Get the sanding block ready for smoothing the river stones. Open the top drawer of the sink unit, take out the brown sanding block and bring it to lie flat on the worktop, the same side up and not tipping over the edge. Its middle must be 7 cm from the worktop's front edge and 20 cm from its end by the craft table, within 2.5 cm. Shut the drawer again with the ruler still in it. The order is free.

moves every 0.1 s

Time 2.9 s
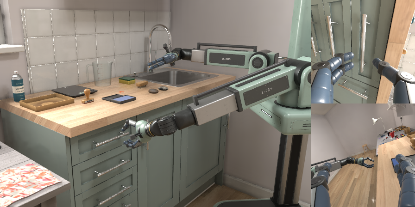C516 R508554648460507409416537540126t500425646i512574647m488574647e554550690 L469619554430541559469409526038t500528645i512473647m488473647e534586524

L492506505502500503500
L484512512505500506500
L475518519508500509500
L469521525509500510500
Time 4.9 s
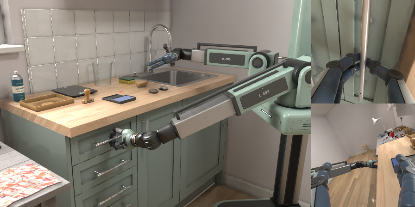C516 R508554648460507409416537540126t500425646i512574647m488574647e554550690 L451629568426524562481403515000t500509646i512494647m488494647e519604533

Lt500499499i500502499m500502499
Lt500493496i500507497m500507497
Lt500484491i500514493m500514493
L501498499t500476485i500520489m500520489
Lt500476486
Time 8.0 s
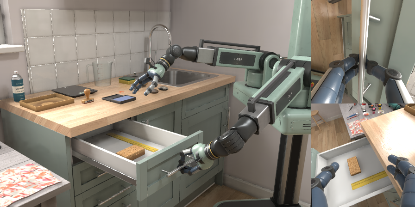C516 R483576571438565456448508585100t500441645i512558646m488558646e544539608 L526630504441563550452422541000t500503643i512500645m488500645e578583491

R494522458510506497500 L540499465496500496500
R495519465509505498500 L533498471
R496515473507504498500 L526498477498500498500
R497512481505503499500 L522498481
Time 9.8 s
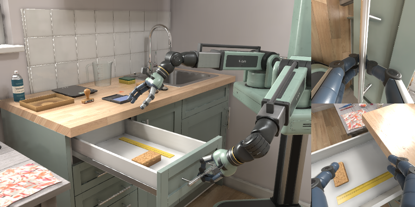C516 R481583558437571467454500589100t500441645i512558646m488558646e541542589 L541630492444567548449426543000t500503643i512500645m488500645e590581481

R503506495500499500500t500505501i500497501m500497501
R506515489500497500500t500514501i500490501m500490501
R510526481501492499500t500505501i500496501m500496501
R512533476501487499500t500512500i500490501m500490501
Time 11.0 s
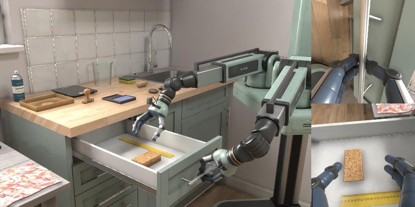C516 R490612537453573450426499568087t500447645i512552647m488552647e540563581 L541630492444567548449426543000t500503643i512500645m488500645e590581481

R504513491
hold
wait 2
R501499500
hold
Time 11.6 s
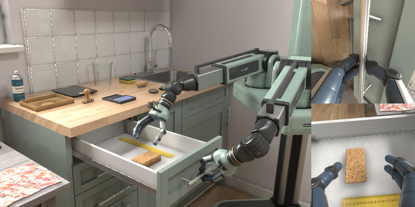C516 R491614536454573450426499567088t500447645i512552647m488552647e540566579 L541630492444567548449426543000t500503643i512500645m488500645e590581481

R501500500
R502506496
R504514491
R505523486500499500500
R505529484
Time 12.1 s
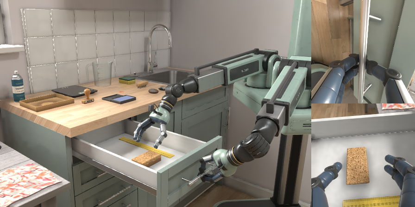C516 R491618533454573450426499567088t500447645i512552647m488552647e541569578 L541630492444567548449426543000t500503643i512500645m488500645e590581481

R504532485
R502532486t500506500i500495500m500495500
R501528489
R499523493i500495500m500495500
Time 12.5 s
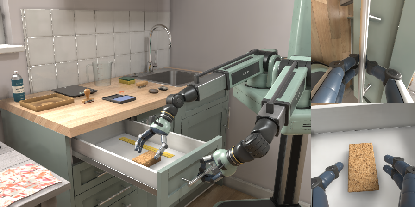C516 R492627529454573449426499567082t500450645i512550647m488550647e540577573 L541630492444567548449426543000t500503643i512500645m488500645e590581481

R499514496i500495500m500495500
Ri500495500m500495500
Rt500501500i500495500m500495500
Rt500502500i500495500m500495500
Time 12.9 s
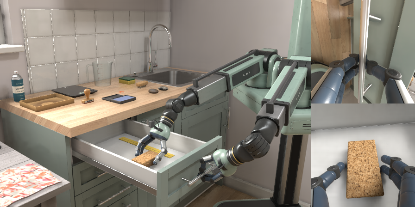C516 R492632528454573449426499567073t500453645i512543647m488543647e540581572 L541630492444567548449426543000t500503643i512500645m488500645e590581481

Rt500503500i500495500m500495500
Rt500505500i500495500m500495500
Rt500505500i500495500m500495500
Rt500505500i500495500m500495500
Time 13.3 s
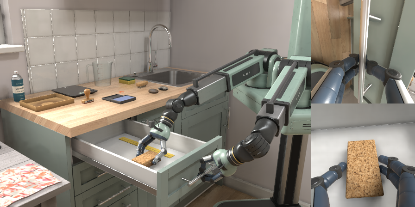C516 R492632528454573449426499567064t500457645i512538647m488538647e540581572 L541630492444567548449426543000t500503643i512500645m488500645e590581481

Rt500505500i500495500m500495500
Rt500500501i500495500m500499500
Rt500508499i500495499m500495499
Rt500517497i500489498m500488498
Rt500525494i500484496m500483496
Rt500523495
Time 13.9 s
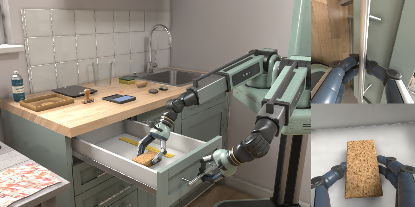C516 R492632528454573449426499567056t500461645i512534646m488535646e540581572 L541630492444567548449426543000t500503643i512500645m488500645e590581481

Rt500524495i500482496m500482496
hold
R500498501
R496493504
R491486509
R484474515
R478464521
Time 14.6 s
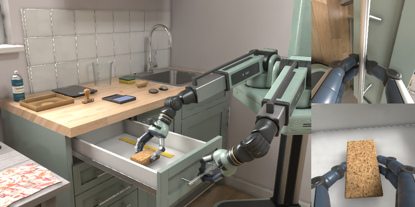C516 R490630529454573449426499567056t500461645i512534646m488535646e538578574 L541630492444567548449426543000t500503643i512500645m488500645e590581481

R473456525
R470452527
R469450528
R468449529
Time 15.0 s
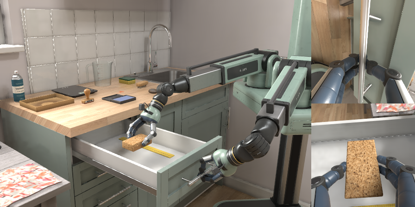C516 R481615538454573449426500567056t500461645i512534646m488535646e531567581 L541630492444567548449426543000t500503643i512500645m488500645e590581481

R468449530
R467449529
R466451530500501500500
R465453532500503500500
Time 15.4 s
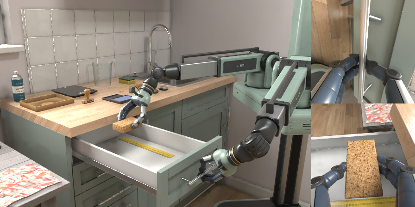C516 R470599547454573450426500567056t500461645i512534646m488535646e521554588 L541630492444567548449426543000t500503643i512500645m488500645e590581481

R463459534500504500500
R459466537500505500500
R456477540500505500500
R453488542500505500500
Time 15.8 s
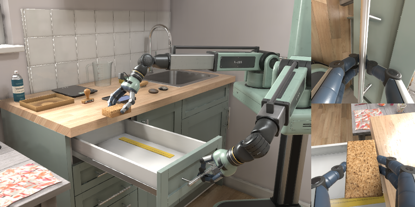C516 R458588558452573452429500570056t500461645i512534646m488535646e511545595 L541630492444567548449426543000t500503643i512500645m488500645e590581481

R453496542500505500500
R454502541500504500500
R460504537500503501500
R466506531
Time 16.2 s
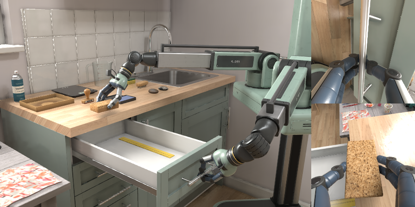C516 R443588570450573454432500573056t500461645i512534646m488535646e498544605 L541630492444567548449426543000t500503643i512500645m488500645e590581481

R476508522
R485511514500501500500
R493513507
R498514503
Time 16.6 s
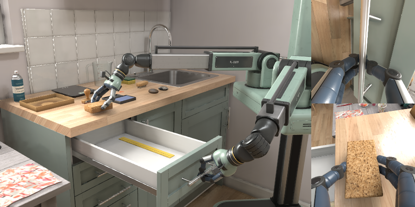C516 R437592576449573454433500574056t500461645i512534646m488535646e492547609 L541630492444567548449426543000t500503643i512500645m488500645e590581481

R500510501
hold
hold
hold
Rt500518497i500486498m500486498 L497499502t500486492i500510494m500510494
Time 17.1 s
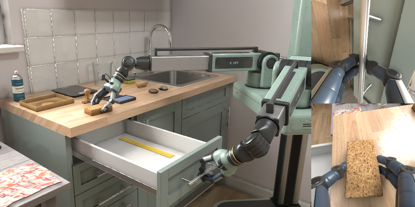C516 R437594576449573454433500574056t500461645i512534646m488535646e492550609 L541630492444567548449426543000t500503643i512500645m488500645e590581481

Rt500506499i500495499m500495499 L491499507500500501500t500498499i500500499m500500499
R500498500t500499500i500501500m500501500 L480500516t500510502i500489501m500489501
Rt500497500i500503500m500503500 L469501526501500502500t500519502i500485501m500485501
Rt500496500i500505500m500505500 L460502534502500503500t500517502i500483501m500483501
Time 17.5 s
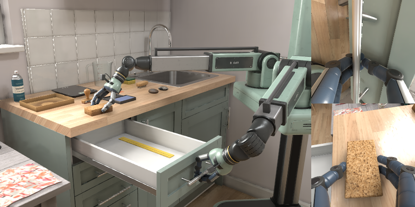C516 R437594576449573454433500574061t500459645i512536646m488537646e492550609 L537630495443567548449425543000t500505641i512491645m488491645e587581484

Rt500484500i500519500m500518500 L453502541503500504500t500520504i500488501m500488501
Rt500484500i500519500m500519500 L449501545504500504500t500518505
R500498501t500489500m500513500 L448501546504500505500t500516504
R501492501 L448500546505500506500t500514503
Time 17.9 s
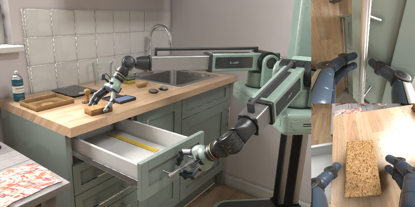C516 R437594576449573454433500574094t500444645i512554647m488554647e492549609 L522631507441563551452422540023t500520645i512480646m488480646e576584492

R502484502 L448499546505500507500t500512502i500499500m500499500
R504471503m500501500 L448498545506500507500
R507460504 L449498545506500507500
R514452506 L449498545506500507500t500506502
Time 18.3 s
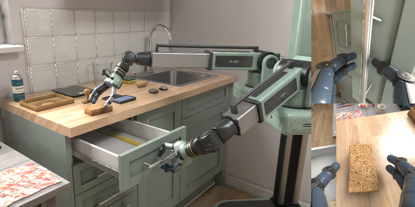C516 R438587577449573454433500574096t500443645i512556647m488556647e493543610 L506631521437555554458417536030t500526645i512479646m488479646e564588501

R520449508 L449498545506500507500t500505502
R525452509 L449498545506500507500t500504502
R525457509 L449498545506500507500t500504502
R522466507 L449498545506499507500t500503501
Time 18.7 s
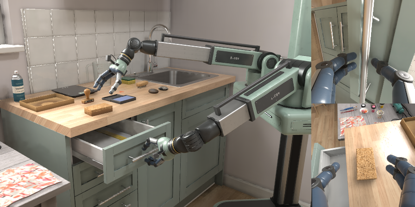C516 R444572579449573454433500574096t500443645i512556647m488556647e500531612 L490631535433547558464412530028t500524646i512479646m488479646e552592510

R517474505 L449498545505499507500
R511485503 L449498545505500507500t500504501
R505491502 L449498544506500507500t500504501
L449499544506500507500
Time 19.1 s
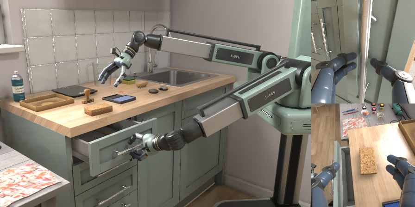C516 R449566580449573454433500574096t500443645i512556647m488556647e504526613 L474630548430538560471408525027t500523646i512479646m488479646e539597519

L451499543506500507500
L455499540505500506500
L461498535504500505500t500504501
L469498527503500504500
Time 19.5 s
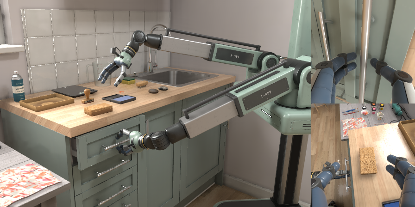C516 R449566581449573454433500574096t500443645i512556647m488556647e504525613 L459630561427530562477405519027t500523646i512479646m488479646e526601528

L477498521502500503500
L482499516502500503500
L484499514t500502501
L486499513502500502500
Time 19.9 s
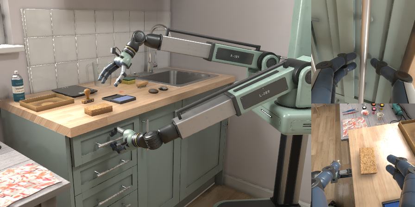C516 R449566581449573454433500574096t500443645i512556647m488556647e504525613 L452630567427526563480404517027t500523646i512479646m488479646e520603532

L487499512
Lt500499500
L496499503t500498499
L503498497t500498499
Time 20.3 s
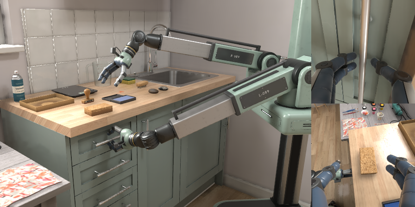C516 R449565581449573454433500574096t500443645i512556647m488556647e504525613 L450629569426524563481403516027t500523646i512479646m488479646e517604534

L510496491
L522491482t500499500
L531487474499500499500t500506500i500493500m500493500
L537481469496500496500t500518500i500481500m500481500
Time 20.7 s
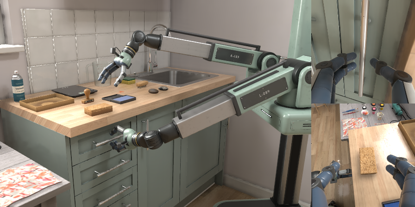C516 R449566581449573454433500574096t500443645i512556647m488556647e504525613 L454627565426525563481403516029t500523645i512478646m488478646e522602531

L539476467494500493500t500521500i500479500m500479500
L537473469492500490500
L532474473491500489500
L525479478492500491500
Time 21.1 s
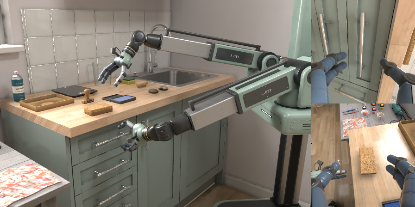C516 R449566581449573454433500574096t500443645i512556647m488556647e504525613 L466620555429536560473407523068t500543645i512458647m488458647e532590525

L519484484493500493500
L512489490496500495500
L506494495
hold
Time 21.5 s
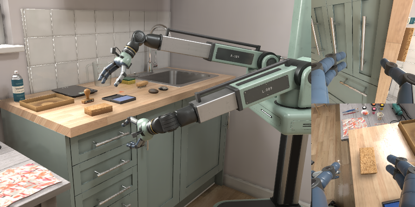C516 R449566581449573454433500574096t500443645i512556647m488556647e504525613 L471617551431544558467410528070t500544645i512457646m488457646e536583522

hold
hold
hold
hold
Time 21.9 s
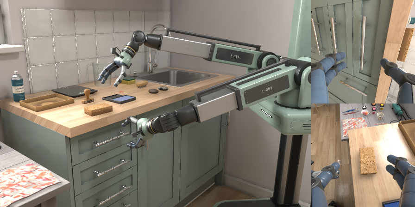C516 R449566581449573454433500574096t500443645i512556647m488556647e504525613 L471617551432544558466410528070t500544645i512457646m488457646e536582522

hold
hold
L501499501
hold
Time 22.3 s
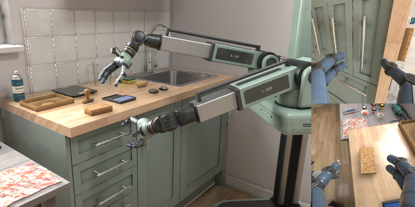C516 R449566581449573454433500574096t500443645i512556647m488556647e504525613 L471617551432544558466410528070t500544645i512457646m488457646e536583522

hold
hold
hold
hold
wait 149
done
